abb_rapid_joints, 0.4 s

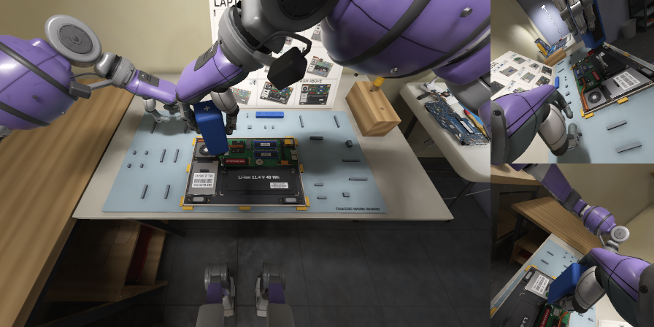R joints 120 30 -73 122 87 -69 8, 394 59 193, 6 -1 -100, 11 99 -1, 38, tips 18 19 125, 21 74 126, 4 70 126, -12 62 121. L joints 91 55 -54 95 100 -75 -49, 518 200 79, 0 0 -100, -17 99 0, 4, tips 17 -33 107, 18 -61 108, 7 -43 74, -10 -40 66. Torso joints 318. Base. Head 0 60. Camera 182 0 422, 50 0 -87, 0 -100 0
T_ROB_R: MoveAbsJ [119.9,29.6,-72.9,121.9,86.9,-68.9,8.0], vmax, fine, tool0;
T_ROB_R: g_MoveTo 37.9;
T_ROB_R: Set_thumb [18.1,19.3,124.8];
T_ROB_R: Set_index [21.3,74.2,126.4];
T_ROB_R: Set_middle [4.2,70.0,125.8];
T_ROB_R: Set_ring [-12.5,62.2,120.9];
T_ROB_L: MoveAbsJ [91.2,55.4,-53.7,95.4,100.3,-74.8,-48.7], vmax, fine, tool0;
T_ROB_L: g_MoveTo 3.9;
T_ROB_L: Set_thumb [17.2,-33.3,106.6];
T_ROB_L: Set_index [18.3,-61.0,108.3];
T_ROB_L: Set_middle [6.6,-43.5,73.9];
T_ROB_L: Set_ring [-10.0,-40.0,65.5];
Set_torso [318.5];
Set_base [0.0,0.0,0.0];
Set_head [0.0,60.0];

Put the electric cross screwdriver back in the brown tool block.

T_ROB_R: MoveAbsJ [120.1,29.4,-72.1,121.0,89.1,-69.3,5.1], vmax, fine, tool0;
T_ROB_R: g_MoveTo 22.9;
T_ROB_R: Set_thumb [17.0,30.3,122.8];
T_ROB_R: Set_index [20.1,63.2,124.4];
T_ROB_R: Set_middle [4.5,68.4,125.1];
T_ROB_R: Set_ring [-12.5,62.7,120.9];
T_ROB_L: g_MoveTo 4.0;
T_ROB_L: Set_thumb [17.2,-33.4,106.6];
T_ROB_L: Set_index [18.2,-60.9,108.3];
T_ROB_L: Set_middle [6.6,-43.5,74.0];
T_ROB_L: Set_ring [-10.0,-40.0,65.6];
Set_base [-0.1,0.0,0.0];
Set_head [-0.1,60.0];
